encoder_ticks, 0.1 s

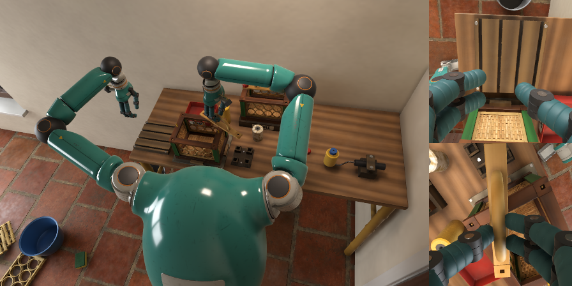R joints 125 42 -66 100 109 -101 -56, 412 1 257, 0 -1 -100, -82 57 -1, 7, tips 0 -13 145, 12 11 147, -12 11 147. L joints 115 96 -77 104 -72 97 27, 456 371 228, 0 0 -100, 99 -15 0, 27, tips 0 23 145, 12 -21 147, -12 -21 146. Torso joints 415. Base. Camera -303 -187 1106, 56 18 -81, 13 -98 -13
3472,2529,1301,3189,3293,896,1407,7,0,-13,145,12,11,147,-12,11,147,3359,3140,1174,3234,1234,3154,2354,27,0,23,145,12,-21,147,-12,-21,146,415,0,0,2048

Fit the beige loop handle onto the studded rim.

3489,2429,1301,3089,3267,893,1259,0,0,-5,142,12,4,144,-12,4,144,3360,3141,1175,3234,1235,3155,2354,27,0,23,145,12,-22,146,-12,-21,146,414,0,0,2048
